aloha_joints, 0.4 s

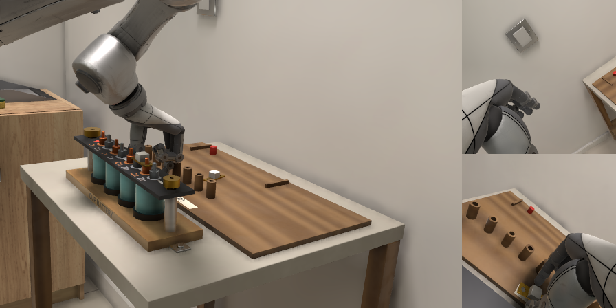R joints 109 47 -101 116 -117 63 -82, 560 -48 26, 3 1 -100, 100 7 3, 12, tips 15 31 134, 17 71 135, 7 47 80, -11 44 71. L joints 78 90 -36 125 92 -92 57, 539 342 305, 0 0 -100, -100 0 0, 104, tips 9 10 133, 25 -112 135, 6 -113 135, -11 -113 131. Torso joints 586. Base. Camera 111 -868 343, 58 76 -28, 81 -59 7
[1.355, 1.572, -0.622, 2.187, 1.597, -1.602, 0.988, 1.00, 0.009, 0.010, 0.133, 0.025, -0.112, 0.135, 0.006, -0.113, 0.135, -0.011, -0.113, 0.131, 1.897, 0.825, -1.763, 2.016, -2.048, 1.104, -1.426, 0.12, 0.015, 0.031, 0.134, 0.017, 0.071, 0.135, 0.007, 0.047, 0.080, -0.011, 0.044, 0.071, 0.586, 0.000, 0.000, 0.000]

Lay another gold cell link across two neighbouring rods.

[1.355, 1.572, -0.622, 2.186, 1.597, -1.602, 0.988, 1.00, 0.009, 0.010, 0.133, 0.025, -0.112, 0.135, 0.006, -0.113, 0.135, -0.011, -0.113, 0.131, 1.897, 0.825, -1.763, 2.016, -2.048, 1.104, -1.426, 0.03, 0.016, 0.036, 0.134, 0.017, 0.064, 0.135, 0.006, 0.046, 0.080, -0.011, 0.044, 0.071, 0.586, 0.000, 0.000, 0.000]
